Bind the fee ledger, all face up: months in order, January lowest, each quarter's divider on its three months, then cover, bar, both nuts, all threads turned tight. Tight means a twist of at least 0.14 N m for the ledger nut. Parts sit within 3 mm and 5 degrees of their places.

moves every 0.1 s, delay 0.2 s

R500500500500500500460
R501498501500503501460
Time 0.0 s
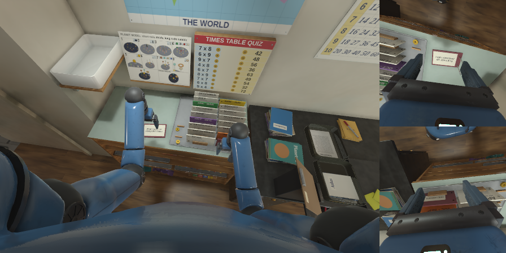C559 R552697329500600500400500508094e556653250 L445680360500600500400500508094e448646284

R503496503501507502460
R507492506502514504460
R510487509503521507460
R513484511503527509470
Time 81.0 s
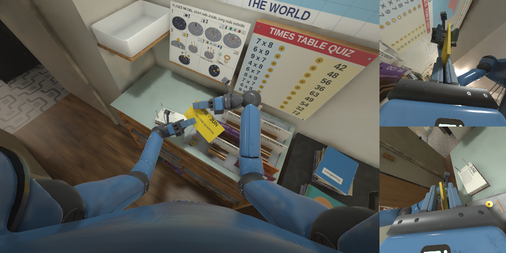C559 R507638362410539520541561567029e558646277 L509650350583444499458439433008e452648279

R503498499 L498500500
R509496498 L496502500
R519495498501500499500 L491506502499499500500
R532496500502499497500 L484509506496498501500
R542503506503499494500 L478511511491496503500
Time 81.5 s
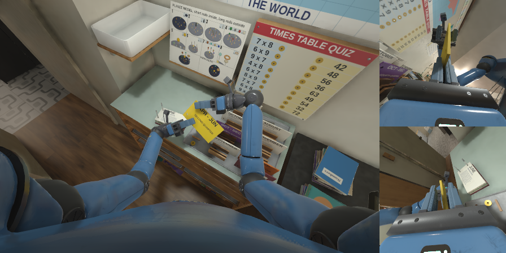C559 R510637362410539520541561568029e559646277 L507650351583444499459439433008e452648279

R548514513505499490500 L474512517486493504500
R551522519507498488496 L472513522483490505500
R552526522507497487500 L471513524481489506500
R553527522507498486500 L470513525481489506500
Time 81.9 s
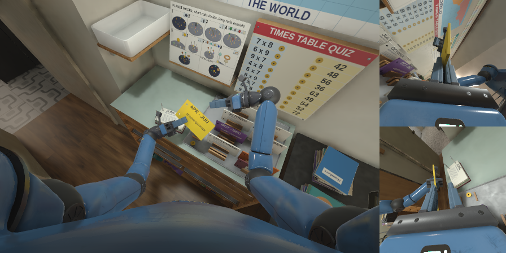C559 R529640366415547522547551572029e564644280 L497656357585450515467426441008e449649277

R553526522508498486500 L470513524481489506500
R553526523508498486500 L470514524481490506500
R553526523508498486500 L470514524481490505500
R553526523508499486500 L470514523480489506500
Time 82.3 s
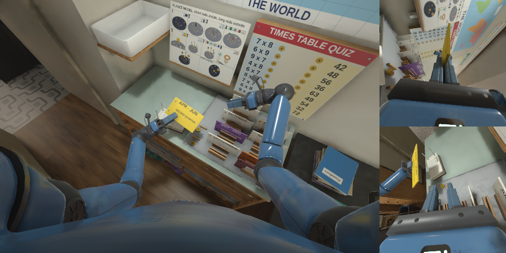C559 R556653377426562525552530580025e574637289 L482663369584469544485408464008e446651270

R553526524508499486500 L470515523480489506500
R551525523507498487500 L472515521483490505500
R546525521507499488500 L477515517486492504500
R536523516506500490500 L484513511490495503500
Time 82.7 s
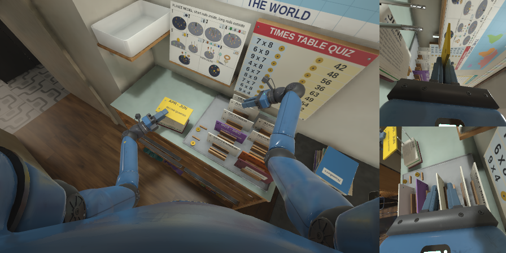C559 R579665387438572530554511584025e582629297 L469670379577491563497401491008e444651268

R521517509503500493500 L492510505495497502500
R509510504 L498506501
R502504501501500499500 L500502499
hold
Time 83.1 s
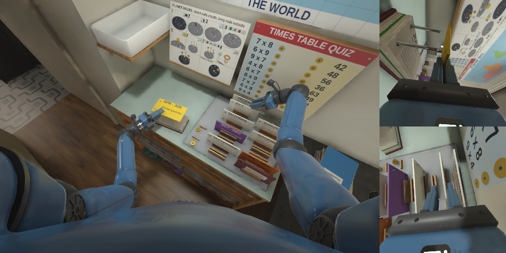C559 R590673392445577534554501584025e586624300 L464674382574500567500400500008e443651269

hold
hold
R500508501 L501502500
R500517501 L501504500
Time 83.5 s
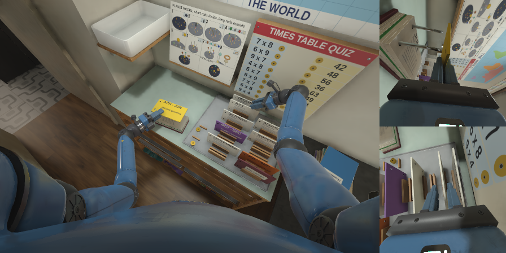C559 R590673392445576534553500585025e586624300 L464674382574500567500400500008e443651269

R500523500 L501505500
R500524499 L500506500
R500518500 L500510500
R500511500 L500512500
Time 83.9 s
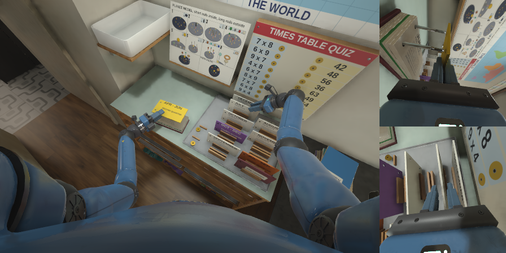C559 R590681392445576534553500585025e587623301 L465676382574500567500400500008e443651270

R500505500 L499508499
L499502499
hold
R500499499500500500476
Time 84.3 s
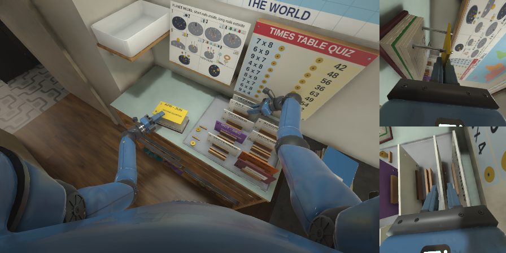C559 R590685392445576534553500585025e587622302 L465680382574500567500400500008e443650271

hold
hold
hold
hold
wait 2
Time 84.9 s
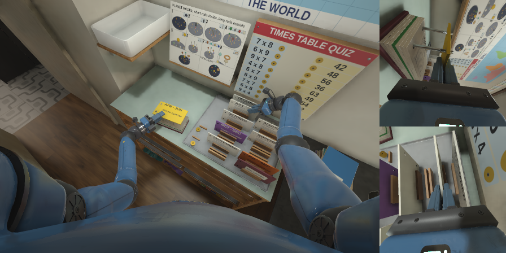C559 R590685392445576534553500585009e587622302 L465680382574500567500400500008e443650271

hold
R500495500 L500505499500500499512
R500489500 L500511499
R500479500 L499514500500500500500
R499469499 L499516500
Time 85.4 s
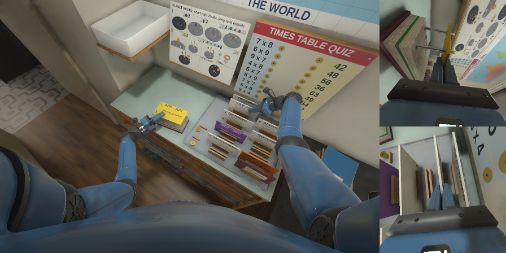C559 R590684392445576534553500585009e587622302 L465682382574500567499400500008e442650272

R499462499 L500511500
R499460499 L500505499
R496462497499500501500
R491466493498501503500
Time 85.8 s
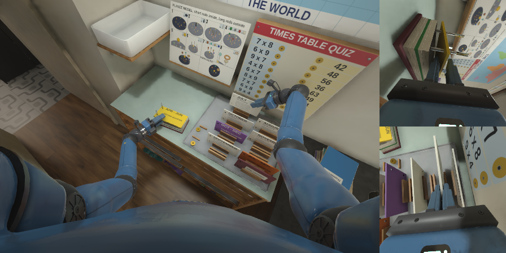C559 R590668392446577534554500584009e586625300 L465688382574500567499400500021e442649275

R481474484497501506500 L503499496
R471483476496501509500 L507499490
R464489470494501511500 L517499476
R462491468493501512500 L526498464501501500512
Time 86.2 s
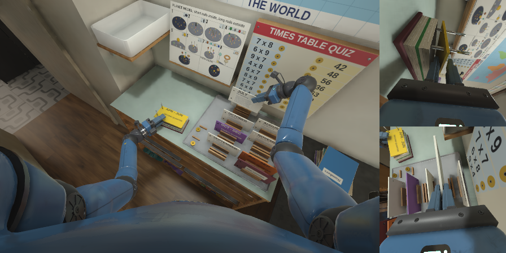C559 R582656385441574532555508583009e583630296 L466688380574500567500400500021e442650272

R462491467493502513500 L530493461506503498500
R461491467493502513500 L530485466511506496500
R461492469493502513500 L528477475517509494500
R461492469493501513500 L525471483523512493500
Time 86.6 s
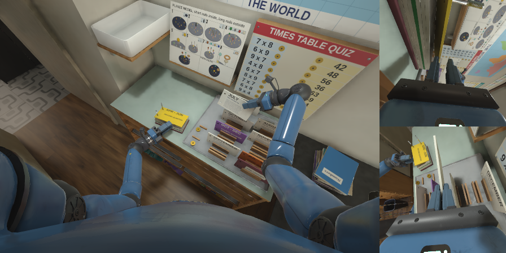C558 R565652372429565527554526580009e576639286 L478684365577493563497400492026e447653258

R461492469493501512500 L522467487526514492500
R461492469493502512500 L522467487526514492500
R461491469494502513500 L522467486526514492500
R462491469494501513500 L522468485526514492500
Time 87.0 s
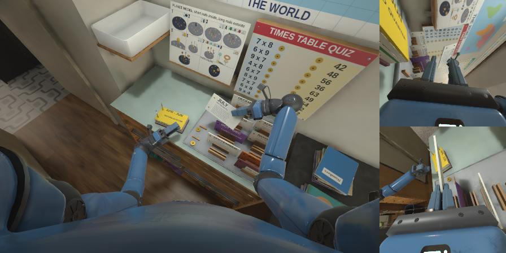C559 R550649359420556523551542575009e571644277 L488672358584467543484409463033e448652262

R465492471494501512500 L522469486524513493500
R468493475494501510500 L523471487520512494500
R475497484496501507500 L525474491514508495500
R483500493 L526478495507504497500
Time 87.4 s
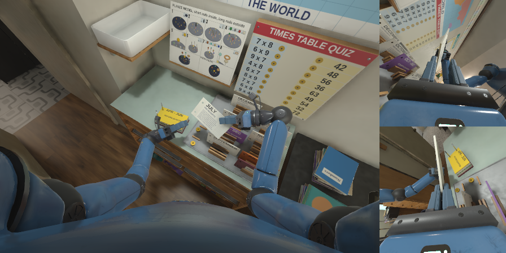C559 R532645345411542520543558569009e563650262 L499657352584446506462433436033e450648279

R491501497499500502500 L521484498503502499500
R496501500500500501500 L514490499501501500468
R498500501 L506495500
R499500500
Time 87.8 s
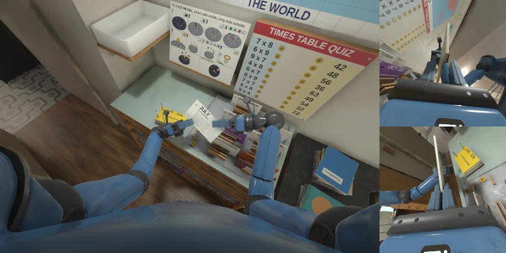C559 R527646343410539520541561567009e561651259 L508650351583444499458439433033e452648280

hold
hold
hold
hold
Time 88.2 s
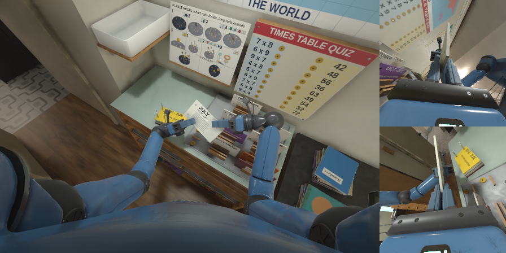C559 R527646343410539520542561568009e561651259 L509649350583444499458439433011e453648279

hold
hold
hold
R500499500500500500520
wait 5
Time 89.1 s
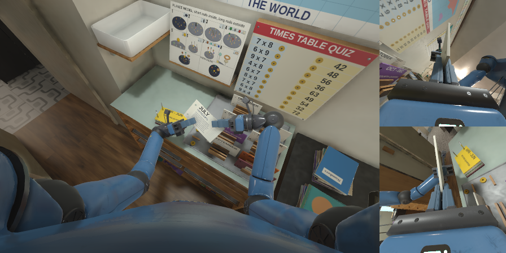C559 R527646343410539520541561567009e561651259 L509649351583444499458439433009e453648279

hold
hold
R503499499 L499500500
R509496498 L496502500
R520495498501500499500 L490506502498499501500
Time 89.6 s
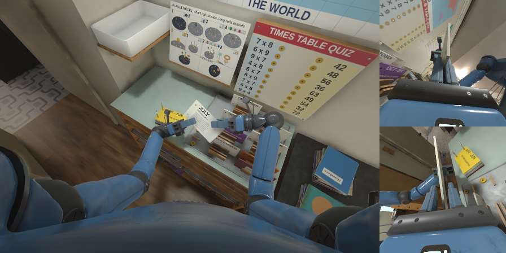C559 R527645343410539520541561568029e561651259 L509650350583444499458439433009e452648279

R532496501502500496500 L482510507495497502500
R542503507504499493500 L475513514490494503500
R549513516506498489500 L470514522484491505500
R553521523508498486496 L467515527479489506500
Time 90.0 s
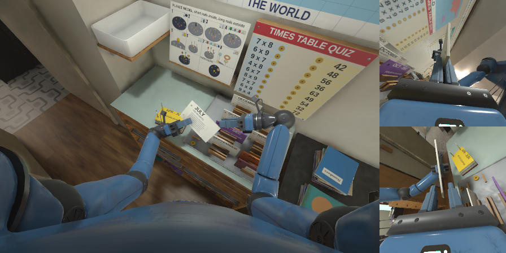C558 R541645344412543521544556570029e566650263 L501654354584447507463433436009e450648278

R554524526509497484500 L466516529477488507500
R555525526509497483500 L465516529477488507500
R555525527509498483500 L464516529477488507500
R555525527509498483500 L464517529477488507500
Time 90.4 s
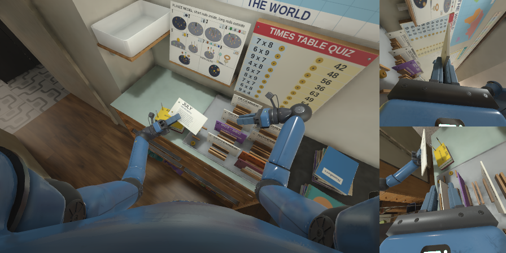C559 R561653353421557524551539577029e572647271 L488660365586461534479414454009e447650273

R555524527509498483500 L464517529477488508500
R553524526509498484500 L467517525479489507500
R549525524508498485500 L473517520482490505500
R537522518506499488500 L482515514488493504500
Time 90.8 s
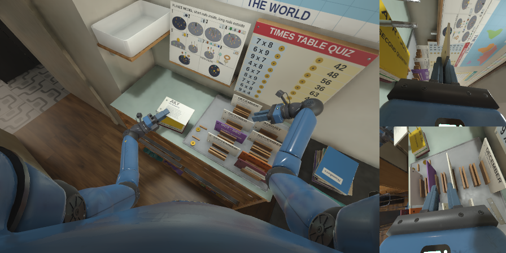C559 R586664365435570530554515583025e581640280 L472668377580487558495401485009e444651270

R522517511504500492500 L491511507495497502500
R510510506 L497506502498499500500
R502504502501500498500
hold
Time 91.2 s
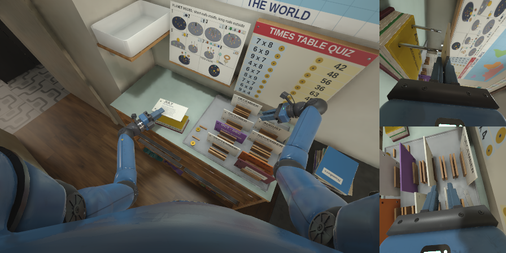C559 R599672372445576534554501584025e587635285 L465674382575500566500400500009e443650270

hold
hold
hold
R500508500 L500502500501500500500
R501517499 L500505500
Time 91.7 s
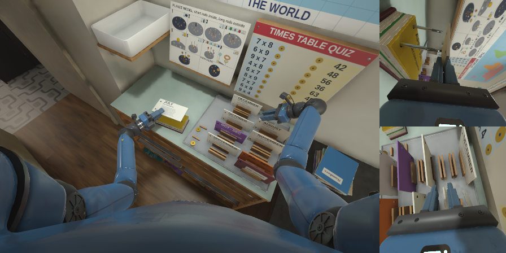C559 R600673372446577535554500584025e587635286 L465674382575500566500400500009e443650271

R501523499 L500505500
R500525499 L500506499
R500519500 L500510499
R500511500 L500512500
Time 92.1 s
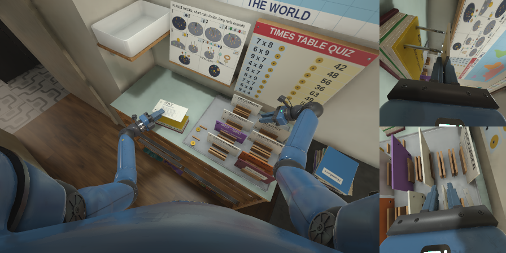C559 R600679372446577534554500584025e587635285 L465676383575500566500400499009e443650271

R500504500 L500508500
hold
hold
R500500499500500500476
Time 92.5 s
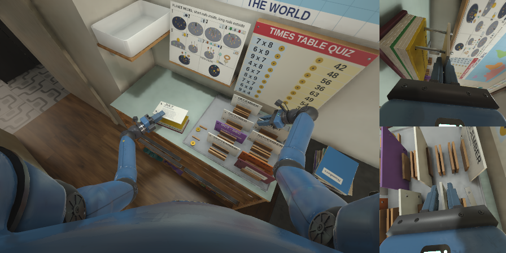C559 R600685372446577534554500584025e587635285 L465680382575499566500400499009e442650273

hold
hold
hold
R500499500
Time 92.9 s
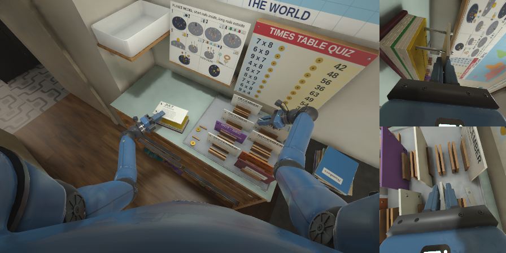C559 R600686372446577534554500584009e587635285 L465680382575500566500400499009e442650273

hold
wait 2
R500495500 L499504500500500500511
R500488500 L499509500
R500478500 L500512500
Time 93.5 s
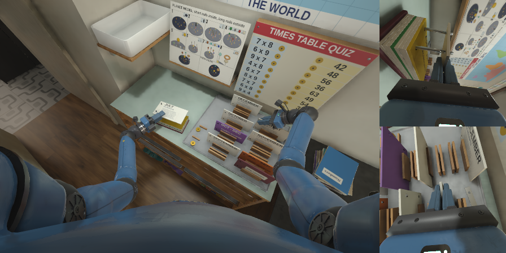C559 R600685372446577534554500584009e587635285 L465681382575500566500400500009e442650273

R500470500 L500514499
R500462500 L500509499
R499458499 L500503500
R492460498499500502500
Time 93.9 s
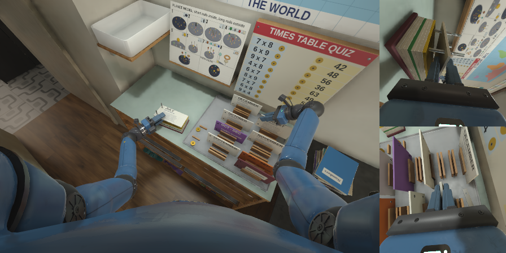C559 R600672372446577535554500584009e587635286 L465686382575500566500400499020e441649276

R483464498498500504500 L501499499
R468472497496501507500 L503499496
R454480495495501510500 L507500490
R446485493494501511500 L516500476
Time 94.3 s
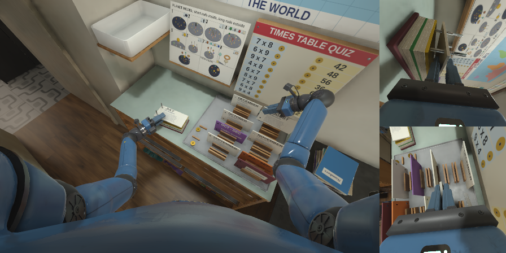C559 R595658371444575533554504584009e587635287 L465686382575500566500400499020e441649276

R445486493494502511500 L525498464502501499512
R445486492494502512500 L530492462506503498500
R445487493493502512500 L531485465511506496500
R444487494493501512500 L528478474517509494500
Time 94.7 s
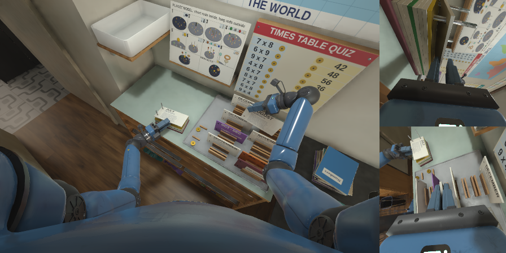C559 R571651369433568529555520581009e579639285 L474686371576498565499400498020e446652264

R444487494494501512500 L524473483522512493500
R444487495494502512500 L522469487525513492500
R444487495493502512500 L522468486526514491500
R445486494493502512500 L522469485526514492500
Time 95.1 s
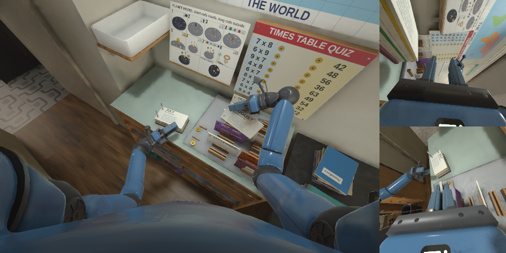C558 R546645366422558524552538577009e571642282 L486675360583475550489405471032e447653260

R446486494494502511500 L521470485525514492500
R449487494494501510500 L522470485523513493500
R454489495495501510500 L523472487521511494500
R466494498497501507500 L525475491514508495500
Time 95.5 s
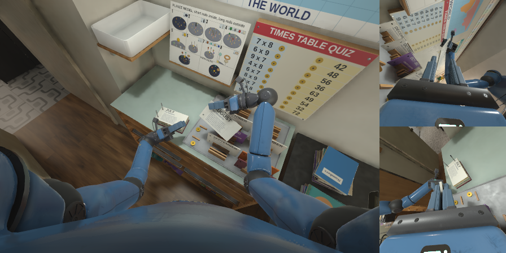C559 R521639363414546521546554571009e563645279 L495662354585451517469425442032e448650274

R479498500498501503500 L526478495507504497500
R489500500 L521484497
R495501500500500501500 L514490498501500500468
L506495500
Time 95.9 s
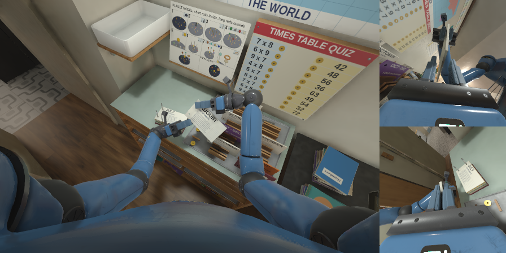C559 R508637362410540520542561567009e558646277 L506651350583444499458439433032e452648280

hold
hold
hold
hold
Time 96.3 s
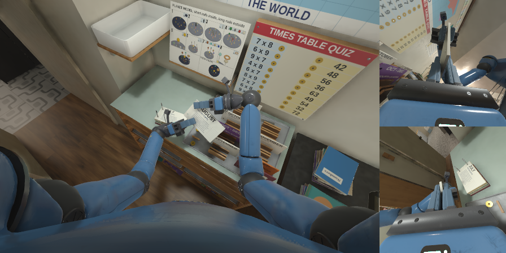C559 R507638362410539520541561567009e558646277 L509649351583444499458439432010e453648279

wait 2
R500500500500500499520
hold
R500499500500500500500
hold
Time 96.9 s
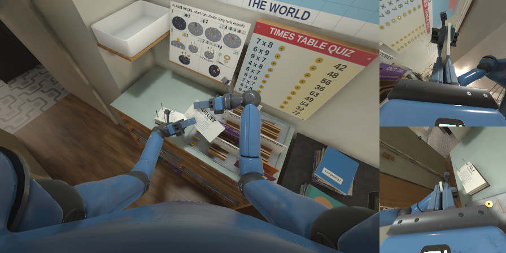C559 R507638362410539520542561567009e558646277 L509650351583444499458439432009e452648279

hold
hold
R503499499 L499500499
R509496497 L496502499
R516496495501500499500 L490506502498499501500
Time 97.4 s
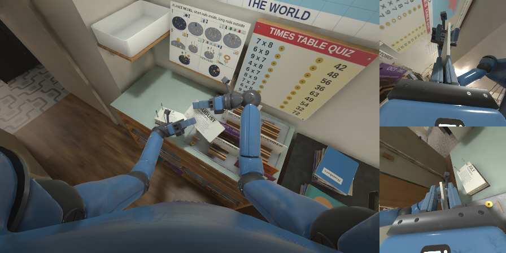C559 R507638362410539520542561567029e558646277 L509650351583444499459439432009e452648279

R523498493502499497500 L482510507495498502500
R523505491504499493500 L475513514490495503500
R517517491506498488500 L470514522484491505500
R512526490508497486496 L467514527479489506500
